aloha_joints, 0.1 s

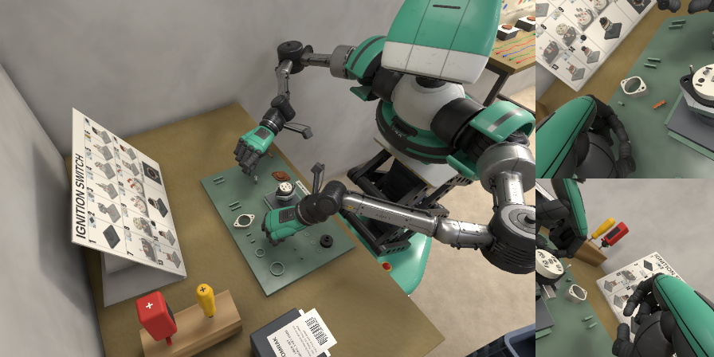R joints 82 66 -71 126 22 -37 49, 598 -120 90, 59 14 -79, 64 51 57, 2, tips 17 34 106, 18 60 108, 6 43 74, -9 40 66, -22 39 59. L joints 115 43 -102 101 80 -49 33, 601 68 32, -4 -6 -100, -86 52 1, 0, tips 18 -39 106, 19 -53 108, 7 -44 66, -10 -41 59, -22 -41 53. Torso joints 129. Base. Camera 851 440 745, -34 -58 -74, -87 50 0
[2.014, 0.757, -1.773, 1.757, 1.392, -0.862, 0.578, 0.00, 0.018, -0.039, 0.106, 0.019, -0.053, 0.108, 0.007, -0.044, 0.066, -0.010, -0.041, 0.059, -0.022, -0.041, 0.053, 1.431, 1.156, -1.245, 2.205, 0.391, -0.652, 0.851, 0.03, 0.017, 0.034, 0.106, 0.018, 0.060, 0.108, 0.006, 0.043, 0.074, -0.009, 0.040, 0.066, -0.022, 0.039, 0.059, 0.129, 0.000, 0.000, 0.000]

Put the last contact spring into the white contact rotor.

[1.975, 0.767, -1.747, 1.700, 1.504, -0.826, 0.340, 0.00, 0.019, -0.041, 0.104, 0.019, -0.050, 0.107, 0.007, -0.044, 0.066, -0.010, -0.041, 0.059, -0.022, -0.041, 0.053, 1.431, 1.156, -1.245, 2.205, 0.391, -0.652, 0.851, 0.03, 0.017, 0.034, 0.106, 0.018, 0.060, 0.108, 0.006, 0.043, 0.075, -0.009, 0.040, 0.066, -0.021, 0.039, 0.059, 0.129, 0.000, 0.000, 0.000]
